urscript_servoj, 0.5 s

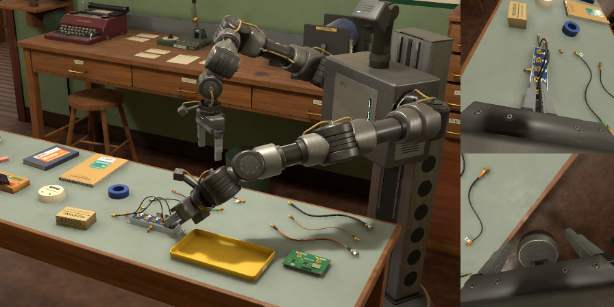R joints 115 11 -111 82 -78 27 159, 576 -123 82, 0 0 -100, 0 -100 0, 110. L joints 95 15 -120 35 -22 43 87, 818 163 36, 39 -62 -68, -84 -53 0, 7. Torso joints 551. Camera 1332 1505 849, -42 -82 -40, -89 45 2
servoj([2.0146, 0.1919, -1.9374, 1.4229, -1.3651, 0.4706, 2.7700]) # right
rq_move(0) # right
servoj([1.6569, 0.2607, -2.0951, 0.6064, -0.3889, 0.7588, 1.5208]) # left
rq_move(238) # left
set_torso([0.551])

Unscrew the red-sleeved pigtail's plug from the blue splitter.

servoj([2.0131, 0.1942, -1.9369, 1.4260, -1.3642, 0.4681, 2.7716]) # right
servoj([1.6988, 0.3322, -1.8849, 1.1214, -0.6867, -0.2305, 2.1330]) # left
rq_move(254) # left
set_torso([0.552])
